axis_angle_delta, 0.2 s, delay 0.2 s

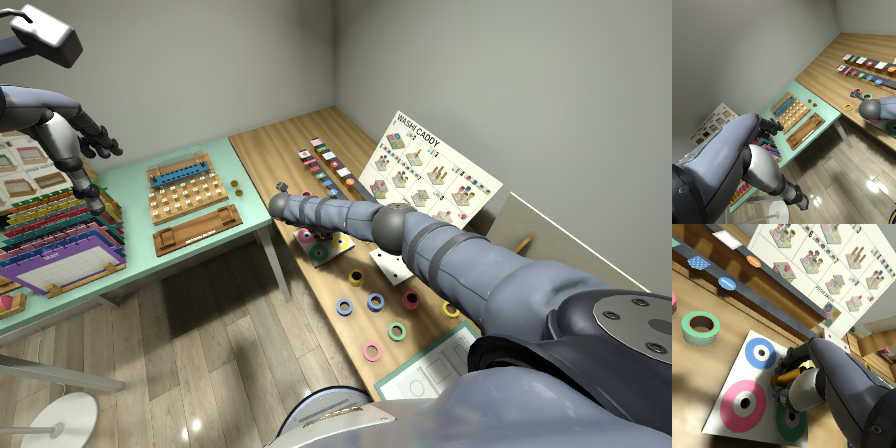R 596 -154 39, -1 0 -100, 3 -100 0, 15, tips 14 31 124, 25 61 125, 6 62 125, -10 43 56, -22 42 51. L 474 174 495, 0 0 -100, -100 0 0, 96, tips 15 12 123, 21 -106 124, 4 -106 125, -13 -107 122, -28 -104 102. Base. Head -20 52. Camera 121 -24 728, 58 -21 -79, -34 -94 0

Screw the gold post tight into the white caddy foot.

right position: -0.1 -0.2 0.0; rotation: 0.00 0.00 -1.00 13.7; gripper: 1.7; thumb: 0.0 -0.2 0.0; index: 0.0 0.2 0.0; middle: 0.0 0.2 0.0; ring: 0.0 0.0 0.0; little: 0.0 0.0 0.0
left position: 0.0 -0.1 0.0
base: 0.0 0.0 0.0
head: 0.1 0.0
